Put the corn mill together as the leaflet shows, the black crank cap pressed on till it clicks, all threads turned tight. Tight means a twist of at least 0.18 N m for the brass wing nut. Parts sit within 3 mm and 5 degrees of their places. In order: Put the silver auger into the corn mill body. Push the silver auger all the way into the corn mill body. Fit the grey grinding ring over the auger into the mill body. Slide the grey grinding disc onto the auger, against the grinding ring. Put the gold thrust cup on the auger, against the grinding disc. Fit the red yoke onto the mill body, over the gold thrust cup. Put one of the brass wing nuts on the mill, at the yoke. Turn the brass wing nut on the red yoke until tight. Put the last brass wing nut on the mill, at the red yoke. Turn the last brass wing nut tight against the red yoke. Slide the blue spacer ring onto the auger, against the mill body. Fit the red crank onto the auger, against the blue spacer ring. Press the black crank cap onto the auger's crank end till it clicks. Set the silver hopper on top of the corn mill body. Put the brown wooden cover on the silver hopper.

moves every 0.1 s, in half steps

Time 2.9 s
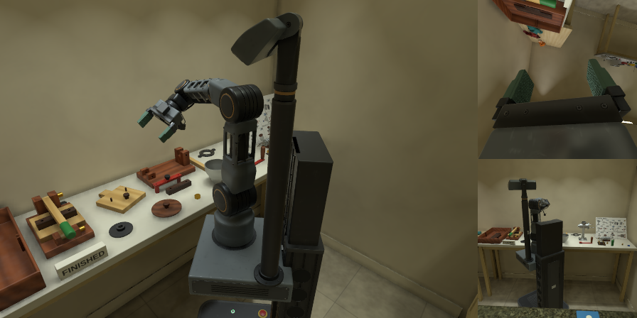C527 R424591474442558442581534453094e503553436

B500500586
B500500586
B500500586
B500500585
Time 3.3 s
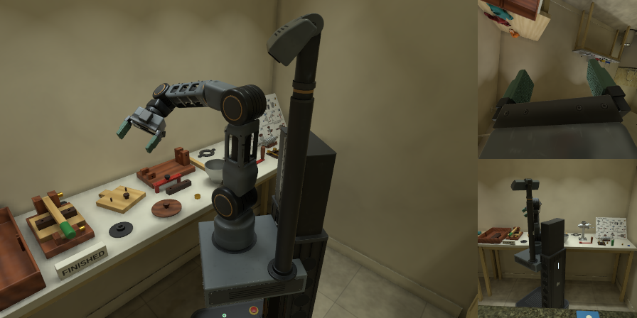C527 R418591449460558429591534476094e505553433

B500500584
B500500583
B500500582
B500500580
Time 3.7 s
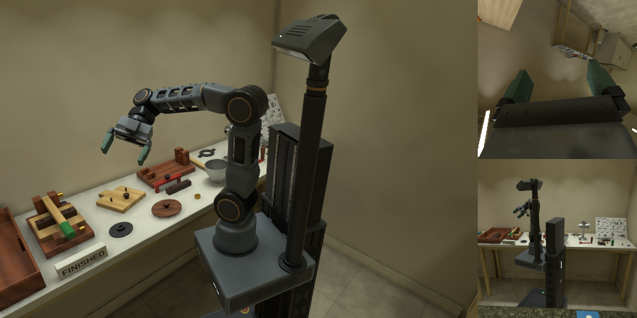C527 R419591424479558421594534500094e507553431

B500500578
B500500577
B500500575
B500500572
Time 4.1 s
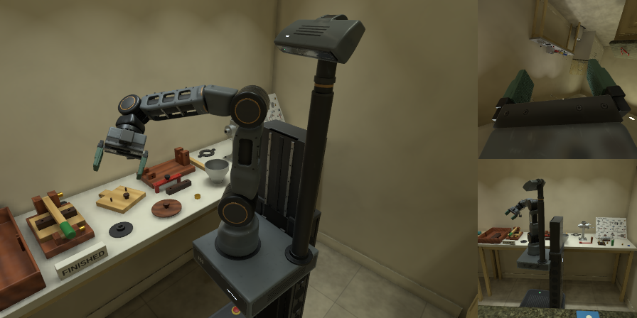C527 R426591403498558418592534522094e509553430

B500500569
B500500566
B500500563
R498500500 B500500560
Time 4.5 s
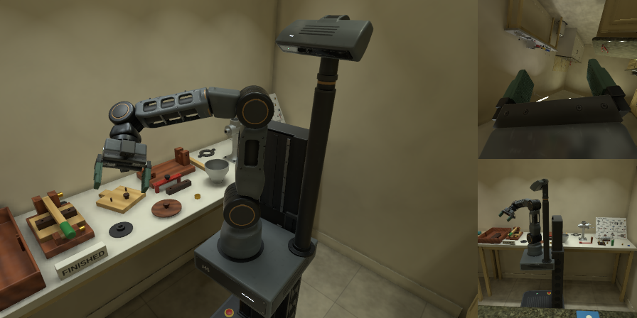C527 R436591385515558420585534540094e512553429

B500500556
B500500553
B500500549
R500500502 B500500545
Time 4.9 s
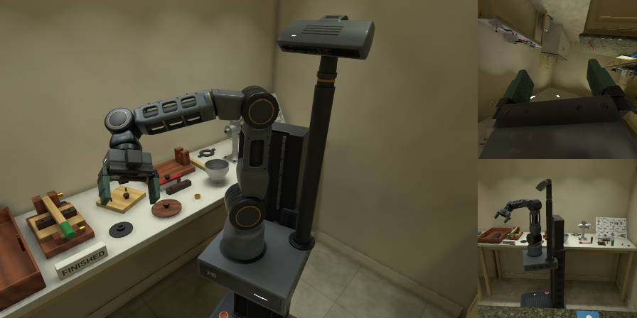C527 R446591373528558423577534554094e513553429

B500500541
B500500537
B500500533
B500500528
